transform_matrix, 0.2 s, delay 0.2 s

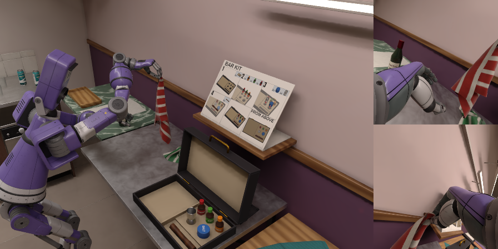R 667 -82 483, 51 -38 -77, 61 -47 64, 0, tips 14 37 124, 19 50 125, 4 50 126, -12 47 122. L 517 23 204, 72 -50 -47, -62 -77 -13, 62, tips 15 -9 125, 21 -85 125, 4 -85 125, -13 -86 122. Base. Camera -170 -1491 1077, 51 71 -48, 81 -59 0
right matrix: 0.601 0.615 0.511 0.667 0.799 -0.467 -0.378 -0.082 0.007 0.636 -0.772 0.483; gripper: 0.000; thumb: 0.014 0.037 0.124; index: 0.019 0.050 0.125; middle: 0.004 0.050 0.126; ring: -0.012 0.047 0.122
left matrix: 0.299 -0.622 0.723 0.517 -0.393 -0.771 -0.501 0.023 0.870 -0.134 -0.475 0.204; gripper: 0.062; thumb: 0.015 -0.009 0.125; index: 0.021 -0.085 0.125; middle: 0.004 -0.085 0.125; ring: -0.013 -0.086 0.122
base: 0.000 0.000 0.000

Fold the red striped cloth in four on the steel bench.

right matrix: 0.795 0.466 0.389 0.665 0.607 -0.612 -0.506 -0.096 0.002 0.638 -0.770 0.478; thumb: 0.017 0.060 0.115; index: 0.019 0.038 0.120; middle: 0.005 0.043 0.122
left matrix: 0.168 -0.551 0.817 0.510 -0.395 -0.797 -0.456 -0.017 0.903 -0.246 -0.351 0.205; thumb: 0.015 -0.008 0.125; middle: 0.004 -0.086 0.125
